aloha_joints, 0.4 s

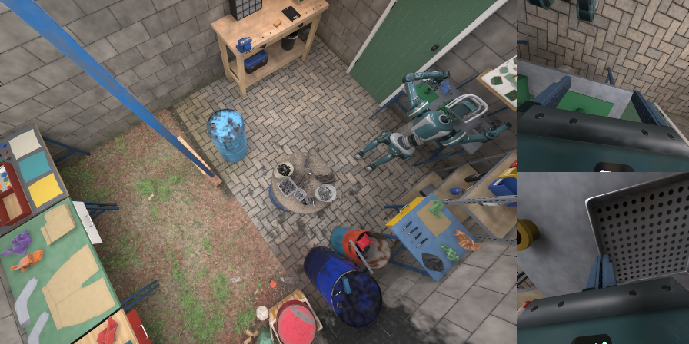R joints 93 41 -102 32 -80 86 -94, 589 -489 47, 1 1 -100, 100 -10 1, 3. L joints 123 66 -100 114 110 -103 48, 378 298 204, 1 0 -100, 1 100 0, 110. Torso joints 286. Base. Camera -1887 513 1793, 17 17 -97, 75 -66 2
[2.144, 1.153, -1.740, 1.987, 1.923, -1.801, 0.845, 1.00, 1.620, 0.722, -1.774, 0.556, -1.398, 1.507, -1.648, 0.02, 0.286, 0.000, 0.000, 0.000]

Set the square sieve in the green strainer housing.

[2.145, 1.154, -1.740, 1.988, 1.923, -1.801, 0.845, 1.00, 1.687, 0.748, -1.774, 0.613, -1.413, 1.561, -1.617, 0.00, 0.286, 0.000, 0.000, 0.000]
